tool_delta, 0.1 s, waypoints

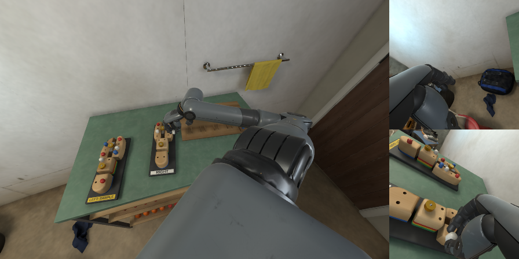R -107 511 419, 1 100 -1, -99 1 15, 10, tips 16 34 123, 25 61 124, 6 60 125, -14 43 56. L -559 273 -204, 0 100 0, 79 0 -61, 96, tips 17 13 122, 29 -106 123, 6 -107 125, -18 -107 121. Base. Head -52 50. Camera 629, 0 77 64, 100 0 0

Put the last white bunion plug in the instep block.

R528545512499500496490t501509497i500496499m500494498r500500500 L500500500 B500500500 E503500
